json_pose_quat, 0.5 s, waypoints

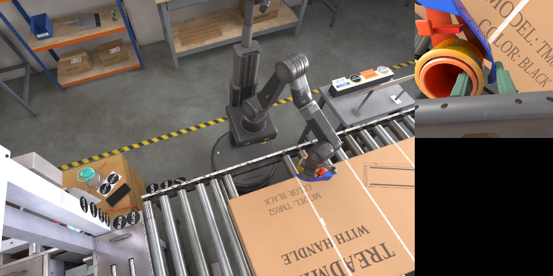R 514 94 987, 0 0 -100, 76 -65 0, 34. Base. Camera 875 -417 2158, -51 7 -86, 24 97 -6
{"arm": {"position": [0.514, 0.094, 0.987], "rotation": [0.002, 0.908, 0.419, 0.001], "gripper": 0.034}, "base": [0.000, 0.000, 0.000]}

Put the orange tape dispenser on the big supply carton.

{"arm": {"position": [0.508, 0.093, 0.989], "rotation": [0.002, 0.914, 0.406, 0.001], "gripper": 0.000}}
